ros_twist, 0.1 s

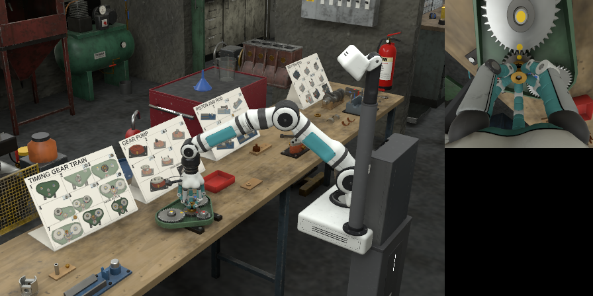R 614 315 76, 0 0 -100, 15 -99 0, 24, tips 0 -20 147, 19 -6 146, 12 16 146, -12 16 147, -19 -7 146. Base. Camera -726 1859 1247, 55 -73 -41, -79 -61 0

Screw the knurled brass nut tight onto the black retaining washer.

twist: {linear: {x: -0.003, y: 0.003, z: 0.000}, angular: {x: -0.03, y: -0.02, z: -1.97}}
gripper: {position: 0.010}
thumb: {thumb_x: 0.000, thumb_y: 0.000, thumb_z: 0.000}
index: {index_x: 0.000, index_y: 0.000, index_z: 0.000}
middle: {middle_x: 0.000, middle_y: 0.000, middle_z: 0.000}
ring: {ring_x: 0.000, ring_y: 0.000, ring_z: 0.000}
little: {little_x: 0.000, little_y: 0.000, little_z: 0.000}
cmd_vel: {linear: {x: 0.000, y: 0.000}, angular: {z: 0.00}}
